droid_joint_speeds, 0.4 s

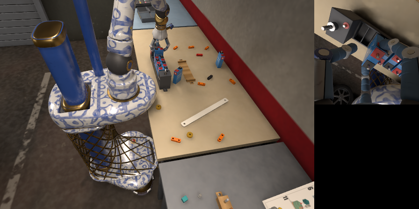R joints -53 16 -4 122 16 34 126, 302 332 994, 0 20 -98, 0 -98 -20, 53, tips 0 -29 145, 33 16 146, -34 16 146. Torso joints 586. Base. Camera 80 -659 1607, 15 64 -75, 98 -19 3

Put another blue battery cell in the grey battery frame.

[0.01, 0.06, 0.02, 0.03, 0.03, -0.10, -0.04, 0.73, 0.000, 0.000, 0.000, 0.000, 0.000, 0.000, 0.000, 0.000, 0.000, 0.000, 0.000, 0.000, 0.000]
